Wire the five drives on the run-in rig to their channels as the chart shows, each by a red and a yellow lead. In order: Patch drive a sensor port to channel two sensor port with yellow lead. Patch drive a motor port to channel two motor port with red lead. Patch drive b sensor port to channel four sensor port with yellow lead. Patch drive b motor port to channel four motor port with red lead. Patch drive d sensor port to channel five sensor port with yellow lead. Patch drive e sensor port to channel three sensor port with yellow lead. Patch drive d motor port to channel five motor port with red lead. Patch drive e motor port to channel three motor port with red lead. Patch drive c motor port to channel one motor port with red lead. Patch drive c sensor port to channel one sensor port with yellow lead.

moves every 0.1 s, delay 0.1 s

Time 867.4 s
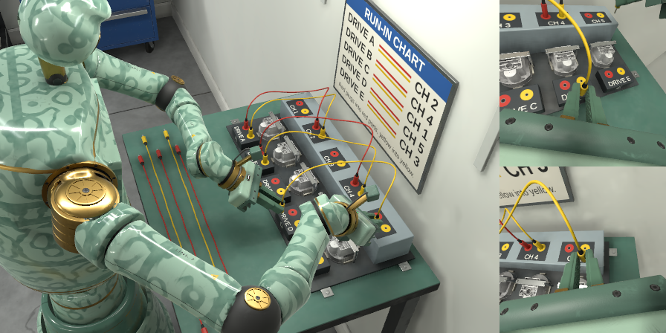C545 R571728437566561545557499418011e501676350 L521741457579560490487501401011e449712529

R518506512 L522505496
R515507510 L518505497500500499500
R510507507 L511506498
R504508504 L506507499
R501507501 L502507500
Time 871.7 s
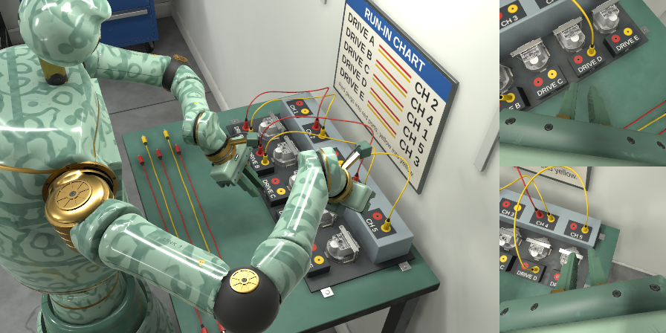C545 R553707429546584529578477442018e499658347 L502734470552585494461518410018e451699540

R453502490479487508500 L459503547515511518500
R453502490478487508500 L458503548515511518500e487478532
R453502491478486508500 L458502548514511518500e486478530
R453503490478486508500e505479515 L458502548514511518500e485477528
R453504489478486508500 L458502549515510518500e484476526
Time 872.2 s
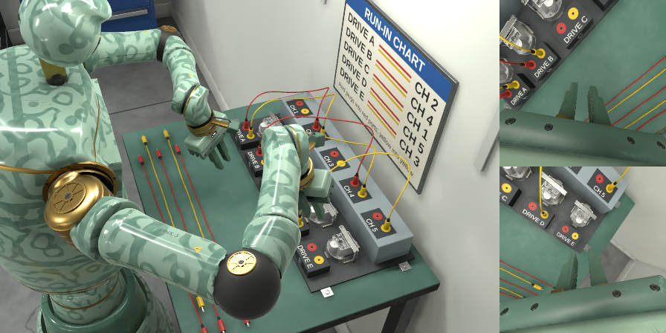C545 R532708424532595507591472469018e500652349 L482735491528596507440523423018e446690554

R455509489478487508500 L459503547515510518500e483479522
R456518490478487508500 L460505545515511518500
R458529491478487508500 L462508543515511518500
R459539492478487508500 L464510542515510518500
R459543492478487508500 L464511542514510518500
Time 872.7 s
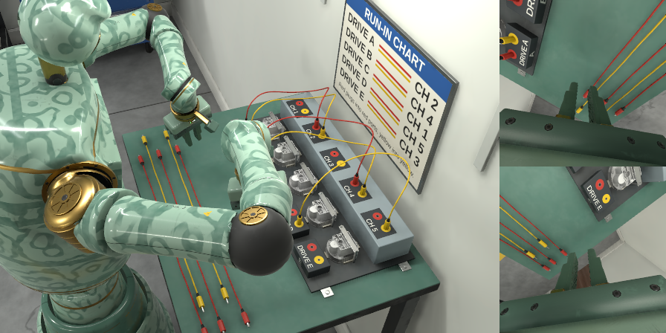C545 R509718419522595476598478502018e504644361 L462738514501596529420518443018e436681565

R460543492479487507500 L464511541514510518500
R462541493480487507500 L466510539514510517500
R464539494482488507500 L468508537514510516500
R471531495486491506500 L475506529511508513500
R480521496490494504500 L483504520507505509500
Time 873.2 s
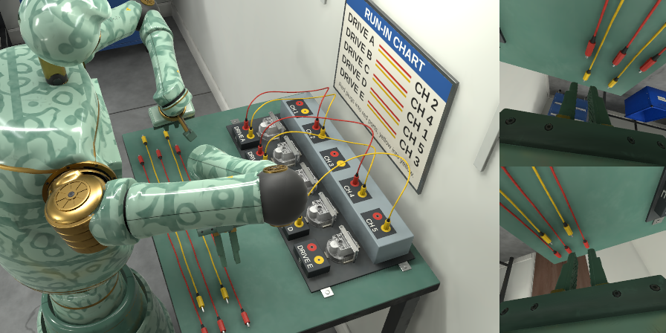C545 R490740415520583448595496530018e512654390 L444743534482584552408504461018e430677570

R490511498495497502500 L490502511504502505500e500494501
L496501504502501502500
hold
hold
R500504497 L498505502
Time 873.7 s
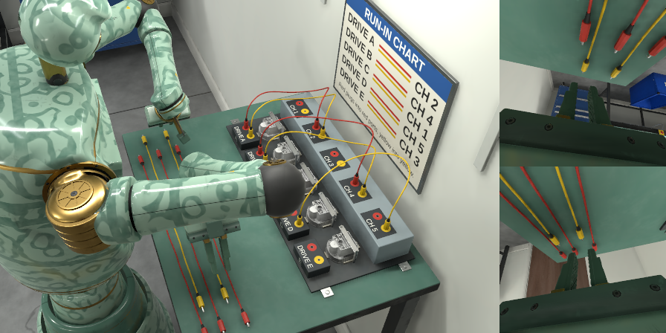C545 R486744415520580443594500533018e512659399 L441744538479580556406500465018e429676571

R501510494500499500500 L498511505
R502517491 L497517508
R502521490 L497520509
R501520492 L497520507
R501516495 L499517504
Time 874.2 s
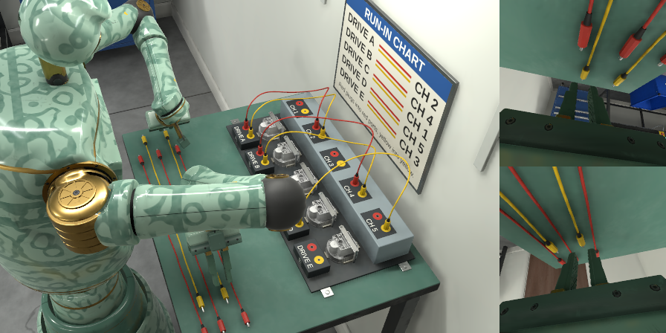C545 R487751411520580443594500534018e513665396 L440752541478580556406500465018e425681572

R501513497 L499513502
R500511499 L499511501
R500509500 L500510500
R499508500 L500508500
R500506500 L500505499
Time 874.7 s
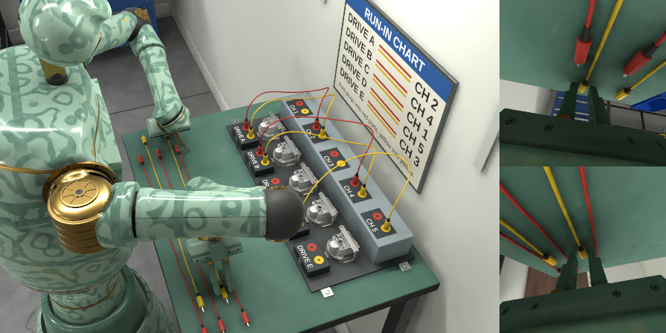C545 R487758410520580443594500534018e512671395 L439758542479580556406500465018e422687571

hold
hold
R500500500500499500482 L500500499500500500482
hold
hold
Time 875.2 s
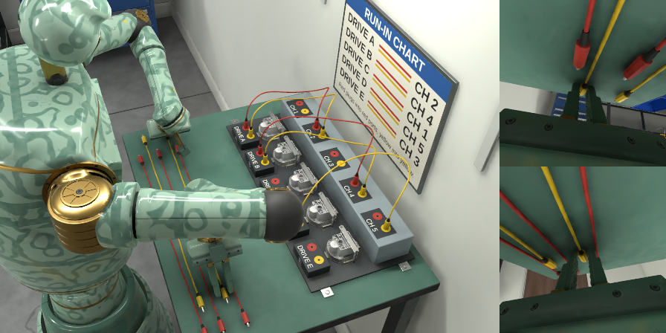C545 R488759410521580443594500535018e512672395 L439759542479579557406500465011e423688571

hold
hold
hold
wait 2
R500496500 L501496500
R500491500501501500500 L503491499
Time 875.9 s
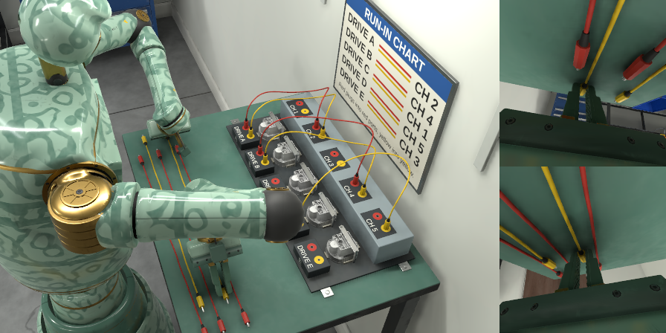C545 R488759410521580444594500535011e512672395 L439759542479580557406500465011e423688571

R503485500503502499500 L508481496498498497500
R507481501506504498500 L513472494496496494500
R511478502511507496500 L519463491493494491500
R514477503515510495500 L523457489491491488500
R518478504519512494500 L528454487489489485500
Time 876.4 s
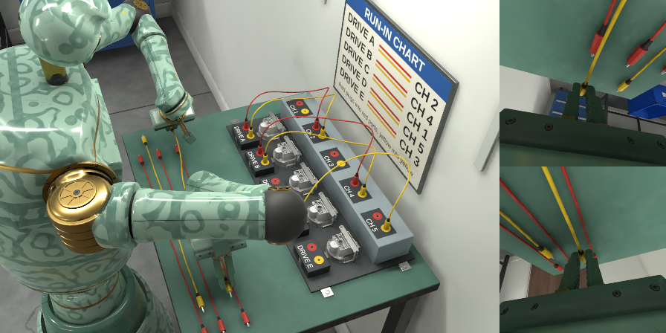C545 R491750411520586452596493527011e512662383 L446746539484586549409507458011e423677574

R522479506520513493500 L530454486488488483500
R524480506521513493500 L534456485487488483500
R524480507521513493500 L538458484487488482500
R524481506521513493500 L542462481487488482500e505492498
R525482507521513493500 L545465479487488482500
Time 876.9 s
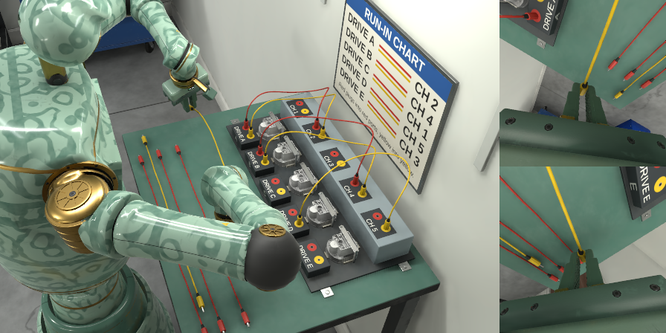C545 R503739414523596481597476498011e505659357 L464722532504596528425521437011e421667575

R525482507521514493500 L547466479487488482500
R525482506521514493500 L548466479487488482500
R524484506521513493500 L548470479487488482500
R523487506521513493500 L550475478487488482500
R521492506520513493500 L553483477487489482500
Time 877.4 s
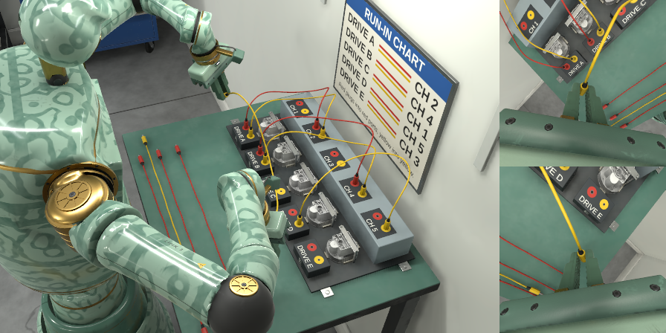C545 R515731417532595508591472468011e497661343 L487707522528595511447525419011e428665572

R519498505520513493500 L555492476488489482500
R518503504520512493500 L557501475488489482500
R517506504520512493500 L558506474488488482500
R515507504519512493500 L557508475488489482500
R513507503519512494500 L554510476489489483500
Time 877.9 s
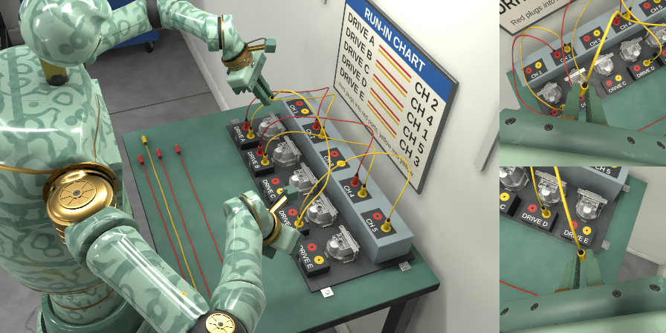C545 R525730420547583531577479439011e489667333 L516704510554584500472518406011e441673563

R509508501516510495500 L546516480490491485500
R505509500514509495500 L538524483491492487500
R501510500511507496500 L529531487493494489500
R498511500509505497500 L522536490495495491500
R498510499508505498500 L518537492496495493500
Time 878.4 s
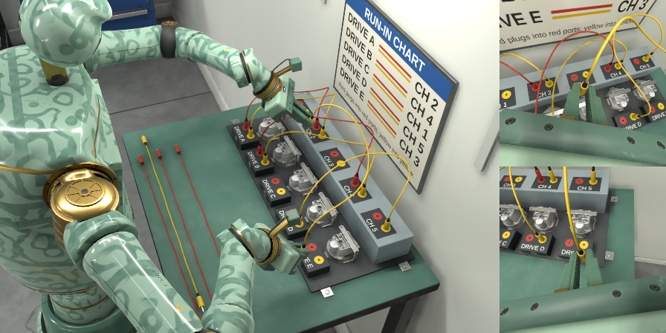C545 R530734421561567542563492423011e485673330 L539713501573568498490507401011e448688552

R500509499507504498500 L515534493496496494500
R501507500505503498500 L510526494497497495500
R501504501503502499500 L506518497498498497500
R500501501 L502509498
hold
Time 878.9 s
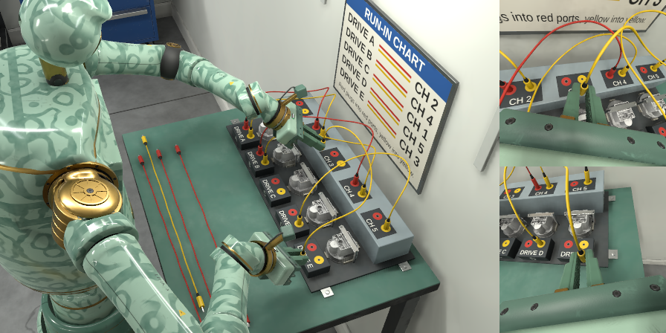C545 R530738421566560545557499418011e484676330 L546728498579561498497501400011e448699545

L499501500
hold
R500500500
hold
R500500500 L500500500
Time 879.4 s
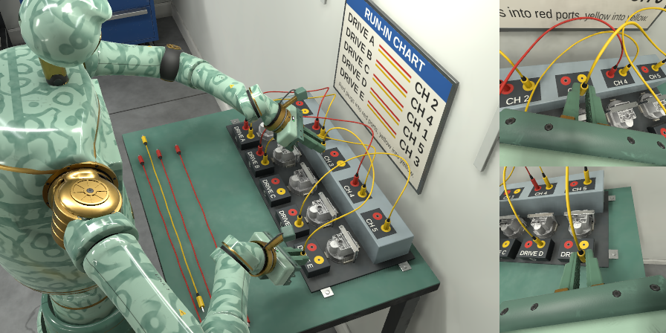C545 R530739421565560545557499418011e484676330 L546729497579561499497501400011e448699545

R504501503 L505500500500500499500
R509502506 L511501499
R515503510500500499500 L518503499
R519504513 L522505498
R519505513 L522506499500500499500
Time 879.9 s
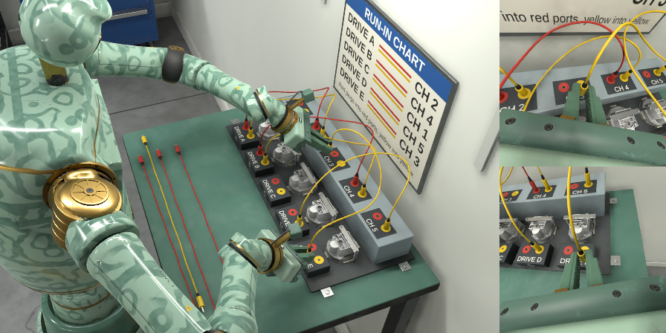C545 R535740424566560545558499418011e487677333 L552730497580560499497501400011e451698542

R516506511 L518506499
R510506507 L511506499
R504507504 L506507499
R501507501 L502507500
R500507500 L500506500
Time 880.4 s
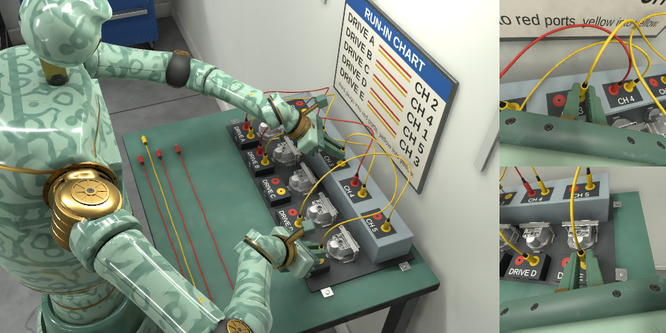C545 R541744428566560546558499418011e492680339 L559734497580560498497501400011e454698536

R500506500 L499506500
R499506500 L499506500
R499507500 L500508500
R499511500 L500510500
R501512499e502503504 L500512501
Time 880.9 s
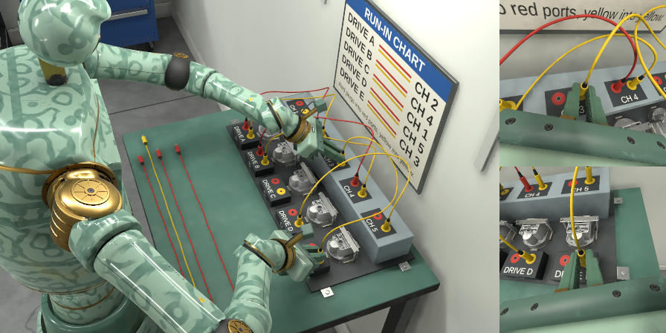C545 R541747428566559546558499418011e492682340 L559737497581559498497501400011e454700535

R501513499e503503505 L500513501
R501514499 L500513501
R501514499 L500514501
R501511499499501502500 L500511501
hold
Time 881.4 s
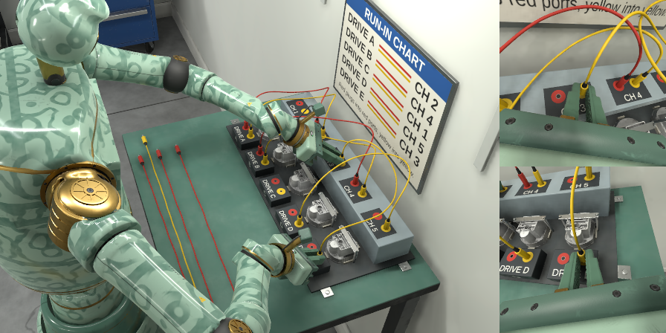C545 R541749428567558547558499418011e493683340 L559739497582558498497501400011e454701535

hold
R501505499 L500504501
R501499499 L500499501
R501498499 L500498501
hold
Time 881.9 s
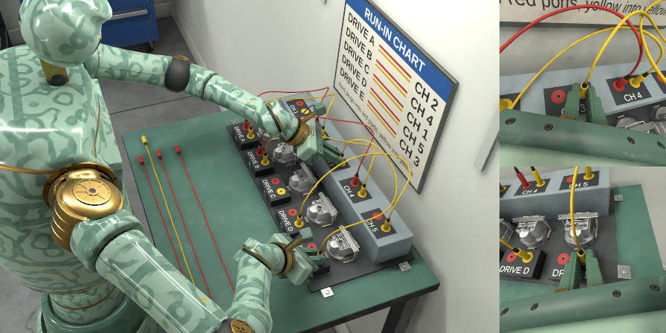C545 R541749428566559546557499418011e493682340 L559739497580560498497501400011e454700535

hold
R500498499500500500510 L499498501500500500510
R500498499500500500507 L499498501500500500507
hold
hold
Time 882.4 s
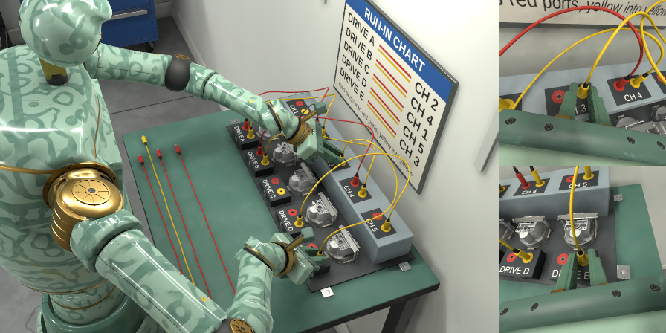C545 R541749428566560546557500418018e493682340 L559739497580560498497501400018e454700536

R498498500 L498498500
R496496498 L495496500
R491491494 L489491500
R487487491499499500500 L484486501501500500500
R484484489496498500500 L479477501502502502500
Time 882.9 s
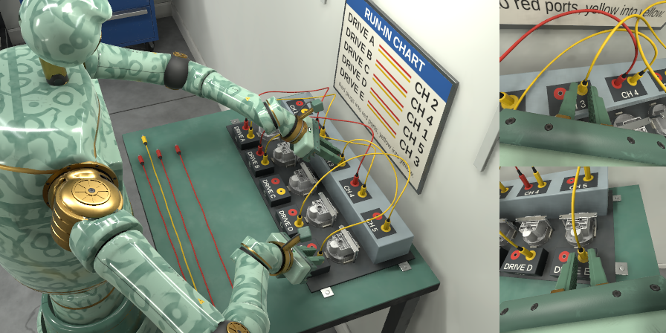C545 R538745426566560546558499418018e490680337 L555735497580560498497501400018e452700539

R482482487493496502500 L477468502504504506500
R483479487489493503500 L475459502507506510500
R484478487486490504500 L474453502509508513500
R484482487483489505500 L471455503510510514500
R483486488482488506500 L466463506511511516500
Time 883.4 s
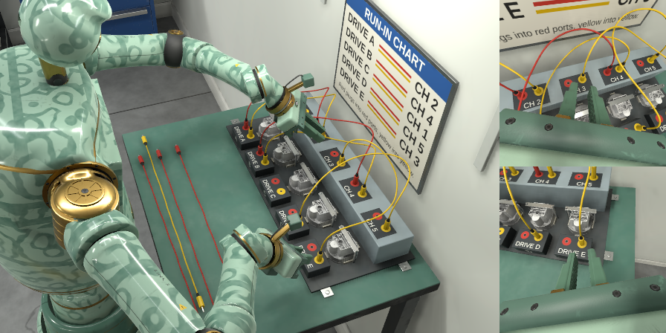C545 R529735419557572540568486428018e485671330 L542715498569573498484512402018e452685548

R483492490481487507500 L460477509512511517500
R484497491479487507500 L454490512513511518500
R484501491478486507500 L449499514513512519500
R484502491478486507500 L447502515513512519500
R484502490478486507500e516487514 L446503516513512519500
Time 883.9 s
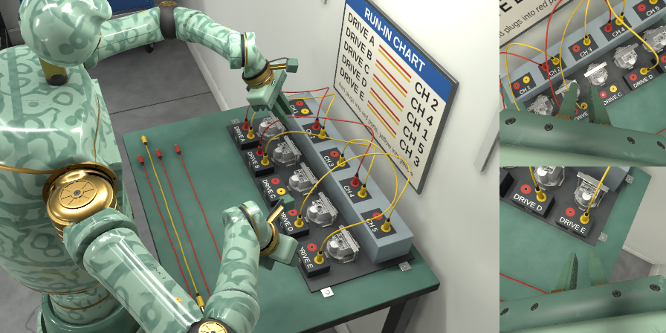C545 R522734414542588524583474451018e486667331 L521709503547588503462523410018e450674554

R483502490478486506500 L446503516514512519500
R483501489478486506500 L447503516514512519500
R483502489478487507500 L447503516513511520500
R483503489478487507500 L448508516513511520500
R483505490478487507500 L450516516513511519500
